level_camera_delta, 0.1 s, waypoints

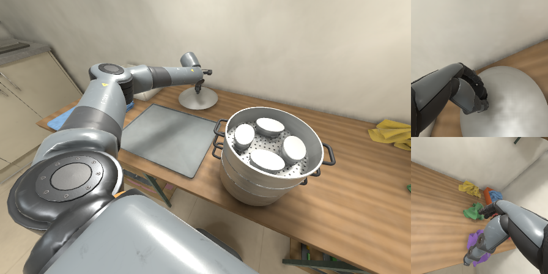R 556 194 9, 1 100 0, 82 -1 58, 96, tips 17 -13 122, 29 106 123, 6 107 125, -18 107 121. L -45 433 757, 1 100 5, -4 5 -100, 34, tips 17 -22 124, 26 -73 125, 6 -72 125, -13 -40 67. Base. Camera 503, 0 76 66, 100 0 0

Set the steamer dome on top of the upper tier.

R500500500500500500500t500500500 L501500500500500500487t500499500i500505499m500505499r500500499 B500500500
